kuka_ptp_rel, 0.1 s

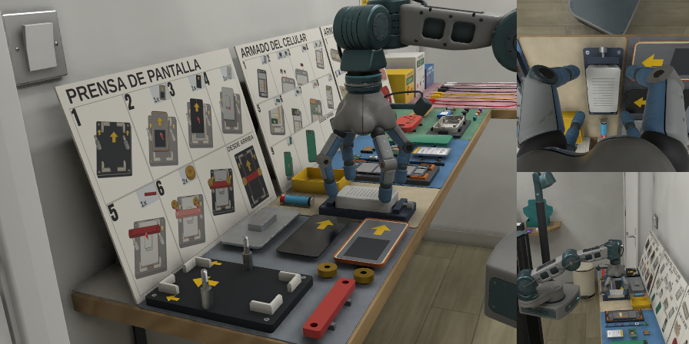R joints 106 -133 59 31 -68 90 27, 410 127 57, 0 0 -100, 37 93 0, 108, tips 0 -64 157, 64 0 158, 0 64 158, -64 0 158. Torso joints 518. Camera -220 836 379, 76 -58 -30, -62 -78 -8

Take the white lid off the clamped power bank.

PTP_REL {A1 0.82, A2 -0.56, A3 0.96, A4 -0.98, A5 -0.56, A6 0.00, A7 0.30}
GRIP(108.5)
